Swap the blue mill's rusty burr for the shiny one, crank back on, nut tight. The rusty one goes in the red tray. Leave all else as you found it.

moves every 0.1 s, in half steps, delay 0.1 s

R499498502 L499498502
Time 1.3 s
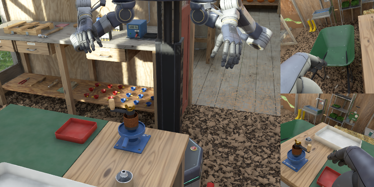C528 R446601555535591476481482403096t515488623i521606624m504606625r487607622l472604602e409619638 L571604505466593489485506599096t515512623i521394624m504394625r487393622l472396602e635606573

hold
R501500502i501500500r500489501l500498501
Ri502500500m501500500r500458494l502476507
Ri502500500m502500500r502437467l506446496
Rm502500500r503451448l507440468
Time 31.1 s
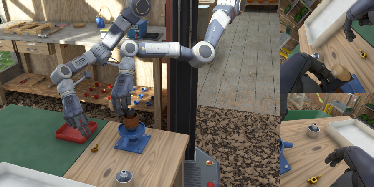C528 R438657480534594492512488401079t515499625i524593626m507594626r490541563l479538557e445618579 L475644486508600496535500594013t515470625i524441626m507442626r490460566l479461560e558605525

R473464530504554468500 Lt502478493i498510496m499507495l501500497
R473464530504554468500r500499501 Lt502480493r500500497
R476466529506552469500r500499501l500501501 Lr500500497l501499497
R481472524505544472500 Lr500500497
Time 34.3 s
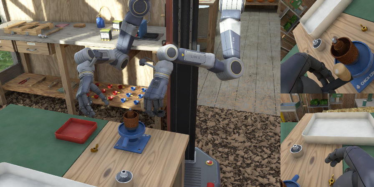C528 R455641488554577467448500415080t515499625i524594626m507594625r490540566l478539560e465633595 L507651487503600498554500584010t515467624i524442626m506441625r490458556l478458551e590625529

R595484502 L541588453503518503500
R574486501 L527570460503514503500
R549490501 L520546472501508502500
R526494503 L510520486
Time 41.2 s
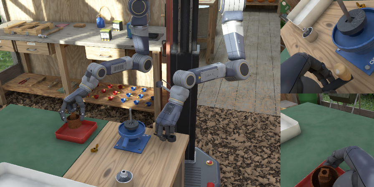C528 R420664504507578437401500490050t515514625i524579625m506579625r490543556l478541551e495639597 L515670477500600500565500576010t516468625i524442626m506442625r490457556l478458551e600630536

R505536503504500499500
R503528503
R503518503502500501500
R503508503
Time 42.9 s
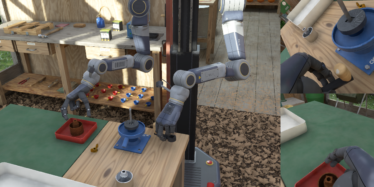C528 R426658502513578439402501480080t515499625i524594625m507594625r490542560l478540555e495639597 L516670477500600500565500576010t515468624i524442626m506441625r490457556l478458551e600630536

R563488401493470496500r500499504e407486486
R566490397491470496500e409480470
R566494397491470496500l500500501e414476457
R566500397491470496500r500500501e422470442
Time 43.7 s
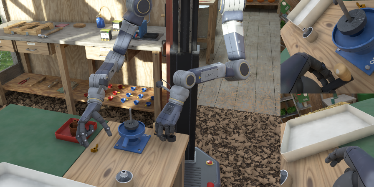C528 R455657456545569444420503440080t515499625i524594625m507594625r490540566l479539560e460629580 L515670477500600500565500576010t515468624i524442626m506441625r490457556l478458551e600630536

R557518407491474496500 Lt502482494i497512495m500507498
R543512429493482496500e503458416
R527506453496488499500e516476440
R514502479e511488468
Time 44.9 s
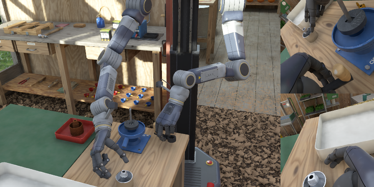C528 R472667430559564451436500423072t515502625i524589625m507590625r490540566l479539560e460616552 L515670477500600500565500576010t515468624i523442626m507441625r490457556l478458551e600630536

R520520489t500503500i500495500m500495500
R517516490t500503500i500495500m500495500
R517514492t500503500i500495500m500495500
R513508497t500503500i500495500m500495500
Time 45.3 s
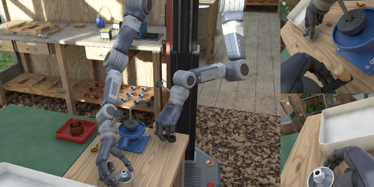C528 R476673426559564451436500423063t515506625i524583625m506584625r490540566l479539560e468616546 L516670477500600500565500576010t515468624i523442626m507441625r490457556l478458551e600630536

Rt500503500i500495500m500495500
Rt500504500i500499500m500500499
Rt500504500i500501500m500501500
Rt500503500i500498500m500497500
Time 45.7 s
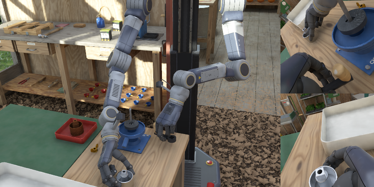C528 R477674425559564451436500423055t515509625i524578625m506580625r490540566l479539560e471615544 L516670477500600500565500576010t515468624i523442626m507441625r490457556l478458551e600630536

Rt501510499i499493499m500493499r500501498l500501498
Rt501519498i499489499m500489498r500500497l501500497
Rt501521497i499489498m499489497l501501497
Rt501523496i499488498m499488497r500500497l501501497
Ri499488498r500500497
Rr500500497l500500498
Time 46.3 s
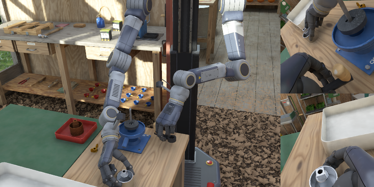C528 R477674425559564451436500423051t515511624i524576625m506578625r490540563l479540556e471615544 L516670477500600500565500576010t515468624i523442626m507441625r490457556l478458551e600630536

Rr500500497l500500498
hold
R500494506t502523497r499501497l500501498
hold
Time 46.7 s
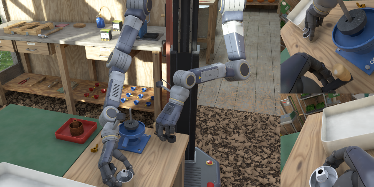C528 R477674425559564451436500423051t515511624i524576625m506578625r491540559l479540553e471615544 L516670477500600500565500576010t515468624i523442626m507441625r490457556l478458551e600630536

hold
Rr500501499l500501499
hold
R501480504
R500458506r500502499
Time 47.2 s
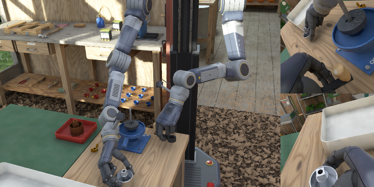C528 R477674425559565451436500423051t514511624i524576625m506578625r490542557l478542551e470616545 L516670477500600500565500576010t515468624i523442626m507441625r490457556l478458551e600630536

R501446513
R505448528
R507454537501502498500e461508539
R506458539501504498500e481520541
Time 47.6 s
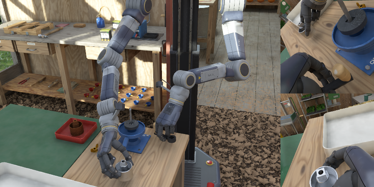C528 R477665429558565451436500423051t513511624i524576625m506578625r490543556l478542551e460615550 L515670477500600500565500576010t515468624i523442626m507441625r490457556l478458551e600630536

R508456539499504498500e499530545
R510442558498504499500e504542563
R510424581500506500500e508548579
R509416591500508500500e515544578
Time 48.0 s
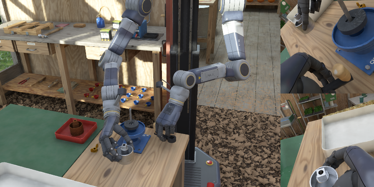C528 R478655440557564449433500426051t513511624i524576625m506578625r490543556l478542551e459622562 L515671477500600500565500576010t515468624i523442626m507441625r490457556l478458551e600630536

R511416592498506499500e521536572
R511420592500506500500t505523497m500488497e525530562
R513422592500506500500e529526557
R514430597500504500500
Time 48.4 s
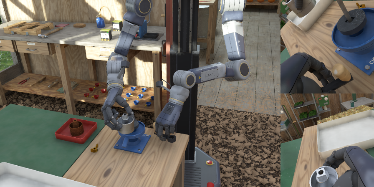C528 R479637460553564445428500431051t514511624i524576625m506578625r490543556l478542551e464631579 L515670477500600500565500576010t515468624i523442626m507441625r490457556l478458551e600630536

R515444599500504500500
R515464593500504500500
R513484576500502500500
R510504548
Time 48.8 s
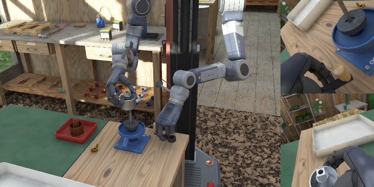C528 R481627480550564442424500435051t515511624i524576625m506577625r490543556l478542551e478637592 L515670477500600500565500576010t515468624i523442626m507441625r490457556l478458551e600630536

R510518523
R508514508
hold
R501498504
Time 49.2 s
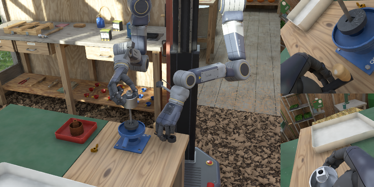C528 R482630484550564442425500434051t515511624i524576625m506578625r490543556l478542551e492639597 L516670477500600500565500576010t515468624i523442626m507441625r490457556l478458551e600630536

hold
hold
R503496503
hold
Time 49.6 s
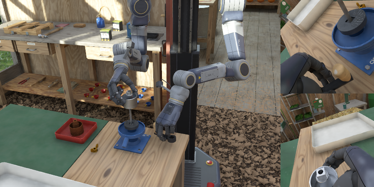C528 R482630484550564442425500434051t515511624i524576625m506578625r490543556l478542551e492639597 L516670477500600500565500576010t515468624i523442626m507441625r490457556l478458551e600630536

R502500501502502501500
R502504501503506503500
R502504501503508503500
R502506501
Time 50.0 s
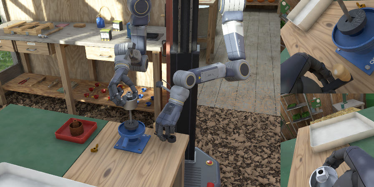C528 R482631483548566442423500436051t515511624i524576625m506578625r490543556l478542551e492639597 L515670477500600500565500576010t515468624i523442626m507441625r490457556l478458551e600630536

R501508502
R501508504 Lm499508496
R501506504
Rt502523497i498488498
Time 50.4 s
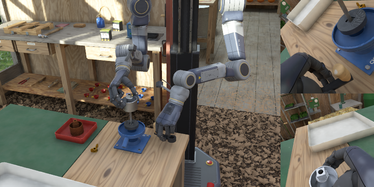C528 R482633483547566441422500438051t515511624i524576625m506578625r490543556l478542551e494639597 L516670477500600500565500576010t515468624i523442626m506442625r490457556l478458551e600630536

hold
hold
hold
R503516505
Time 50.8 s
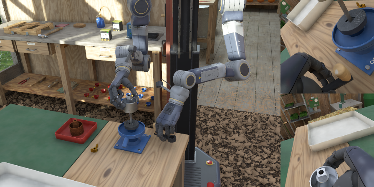C528 R482634483547566442422500437051t514511624i523576625m506578625r490543556l478542551e495639597 L516670477500600500565500576010t515468624i523442626m506442625r490457556l478458551e600630536

R503538505
R503550505
R501552504
R501544504e539494502
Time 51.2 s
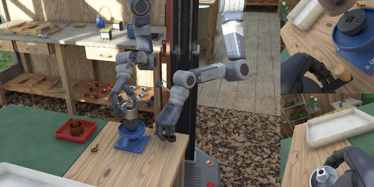C528 R482643483547566442422500437051t514511624i523576625m506578625r490543556l478542551e503639599 L516670477500600500565500576010t515468624i523442626m506442625r490457556l478458551e600630536

R503530505
R503520505
R501514504
R501506504
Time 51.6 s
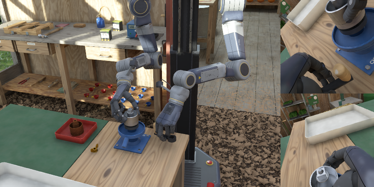C528 R482650483547566442422500437051t514511624i523576625m506578625r490543556l478542551e510638599 L516670477500600500565500576010t515468624i523442626m506442625r490457556l478458551e600630536

R503500505
hold
hold
R501498504t502517499i499491499m500490498
R500494506t501506500i500497500m500497500
